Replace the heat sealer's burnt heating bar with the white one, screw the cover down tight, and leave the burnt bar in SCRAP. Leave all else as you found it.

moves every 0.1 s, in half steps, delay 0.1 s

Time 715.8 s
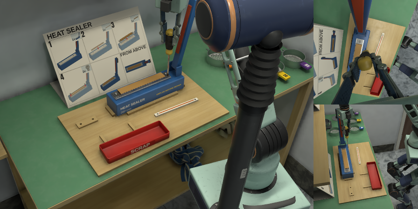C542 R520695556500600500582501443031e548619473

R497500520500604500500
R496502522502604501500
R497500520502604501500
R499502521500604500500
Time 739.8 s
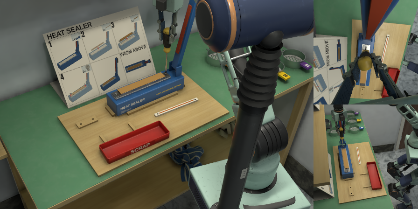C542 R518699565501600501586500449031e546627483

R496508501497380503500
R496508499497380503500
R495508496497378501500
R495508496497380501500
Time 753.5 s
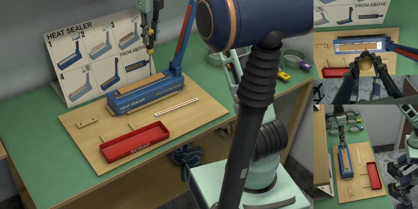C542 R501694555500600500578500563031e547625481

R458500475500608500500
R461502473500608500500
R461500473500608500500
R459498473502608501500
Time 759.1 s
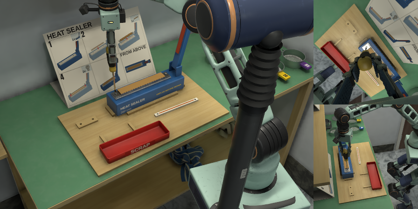C542 R469698533500600500496500600031e537628477

R499498502501618498500
R501500503502618501500
R502500505502618501500
R503500503500618500500
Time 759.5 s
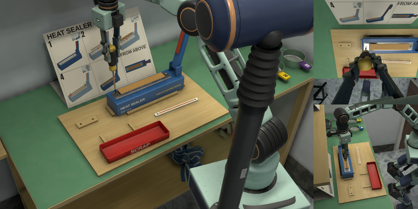C542 R469698534500600500568500574031e534628474

R502500501500620500500
R504498501502618501500
R504498501502618501500
R502500501500618500500
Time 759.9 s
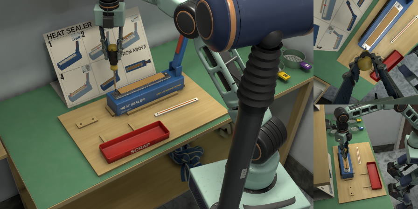C542 R469697534500600500598500482031e531627472

R503500499500618500500
R503500499501618498500
R503500497503618499500
R503500499502616501500
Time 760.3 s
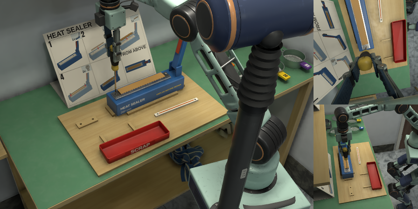C542 R470698534500600500547500412031e528627469

R503498497502610501500
R501500498500596500500
R501512498500558500500
R502520501500520500500
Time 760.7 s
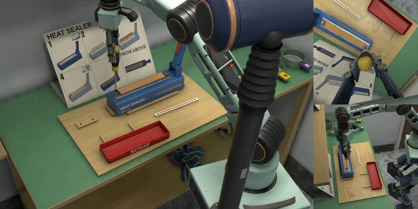C542 R470698534500600500474500404031e526627466

R500514500
hold
hold
R499506502500458500500
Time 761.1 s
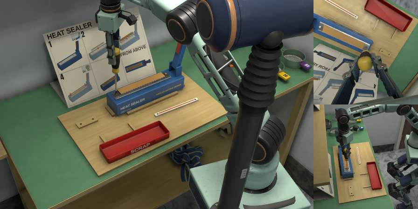C542 R470700533500600500470500405031e526627465

R499506502500414500500
R499506504498392499500
R497506503498384499500
R497506503498380499500
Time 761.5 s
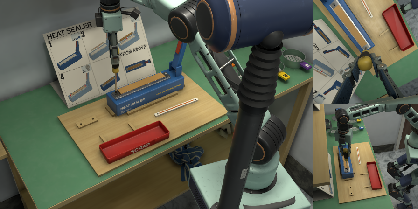C542 R470700534500600500531500405031e527627467

R497506501497378501500
R497506501497380501500
R496506501497378501500
R496506499498378499500
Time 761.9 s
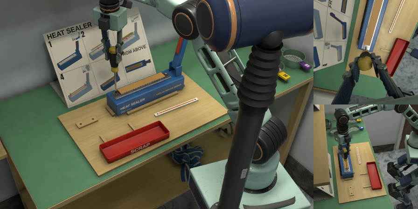C542 R470700534500600500594500465031e530627471

R496506499498380499500
R497506497497378501500
R499506497497380501500
R499506497497380501500
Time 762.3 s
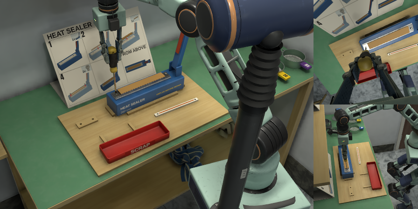C542 R469700534500600501591499541031e532628473

R499506497498380499500
R499506497498378499500
R499506496498380499500
R501506498497378501500
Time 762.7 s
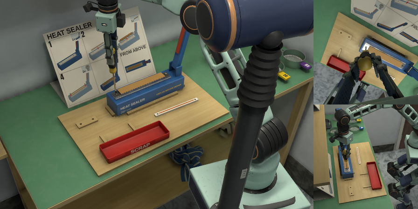C542 R469700533500600501514499599031e535628476

R501506498496378501500
R503506499496380499500
R503506497498382499500
R503506497497388501500
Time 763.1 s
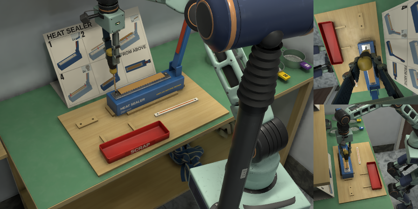C542 R469700533500600501431500572031e538628479

R502504501497402501500
R502494501498440499500
R500486500498484499500
R500484500500536500500
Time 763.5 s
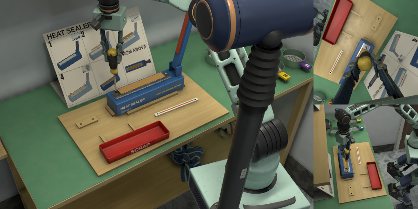C542 R470699533500600501403500524031e541629481

R497494501500580500500
R496498501500604500500
R496500501500612500500
R497498501502618501500
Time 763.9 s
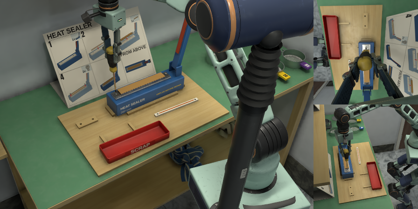C542 R469698533500600500435500576031e539628480

R499498502502618501500
R499498502500618500500
R499500504500618500500
R499500504501618498500
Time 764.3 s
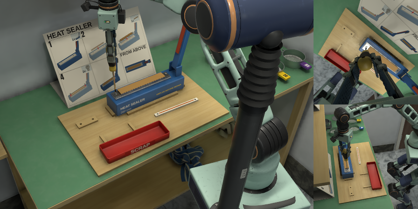C542 R469697533500600500518500598031e536628476

R501500503501618498500
R501500503502618501500
R503500503502618501500
R504498501502618501500
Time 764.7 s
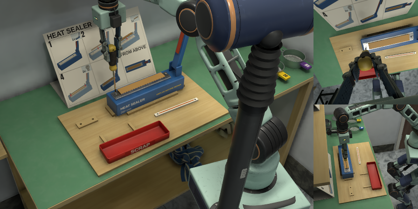C542 R469698534500600500582500557031e533628474

R503500503500618500500
R502500501500618500500
R503500499500618500500
R504498499503618499500
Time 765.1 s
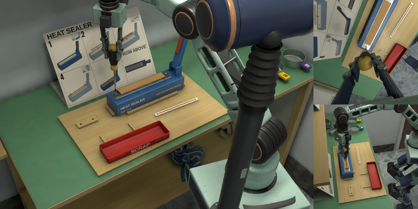C542 R469697534500600500596500471031e530628471

R504498499503618499500
R503500499502618501500
R501500496502616501500
R501500496500610500500
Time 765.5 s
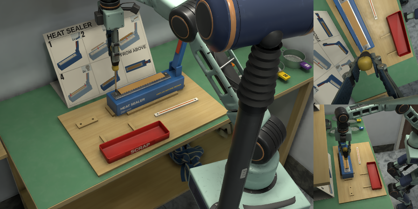C542 R470697534500600500537500407031e528627468

R501502498500596500500
R502512501500558500500
R503520499
R500514500
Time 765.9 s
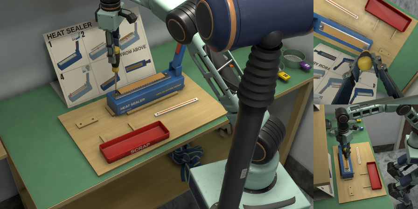C542 R470699534500600500471500404031e526627466

hold
hold
R500506500500458500500
R499506502500416500500
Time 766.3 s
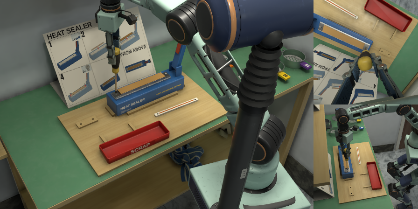C542 R470700534500600500474500403031e526627466

R497506503498392499500
R497506503498384499500
R497506503498380499500
R497506501497380501500
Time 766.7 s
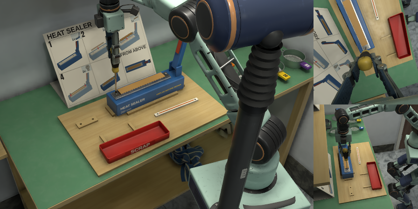C542 R470700534501600500552500415031e528627468

R497506501497382501500
R496506501497378501500
R496506501498378499500
R496506499497380501500
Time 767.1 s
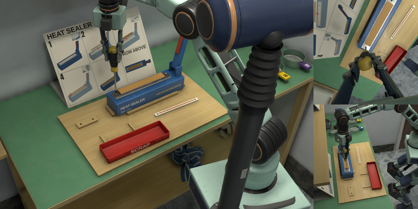C542 R469700534501600501599499487031e530628471

R499506497497380501500
R497506497497380501500
R497506497498380499500
R499506497498380499500
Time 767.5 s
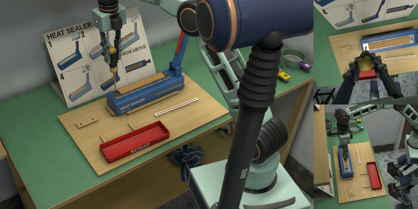C542 R469699534500600501572499569031e533627474

R499506497496380501500
R501506498496380501500
R501506496498380499500
R501506496498380499500
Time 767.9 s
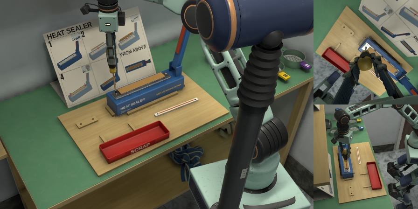C542 R469699533500600501492499600031e536628477

R503506499498378499500
R504506499496382501500
R504506499498388499500
R503504499498402499500
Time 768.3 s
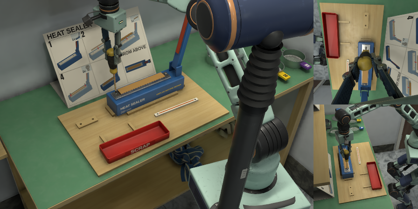C542 R469699533500600501417499556031e539628479

R502494501498440499500
R500486500498484499500
R498484499500536500500
R497492501500578500500
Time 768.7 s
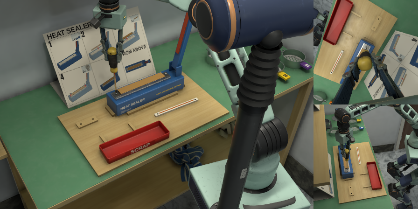C542 R470698533500600500403500526031e541629481

R497498501500604500500
R497500501500614500500
R497498501502618501500
R497498503502616501500
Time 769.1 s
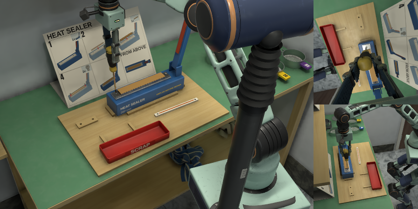C542 R469697533500600500453500589031e538628479

R497500501500618500500
R499500504500618500500
R501500504501618498500
R501500503500618500500
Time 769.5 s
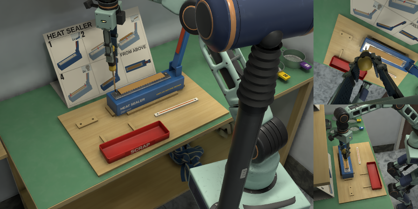C542 R469697533500600500539500592031e535628476

R501500503502618501500
R503498503502618501500
R502500501500618500500
R504500501500620500500
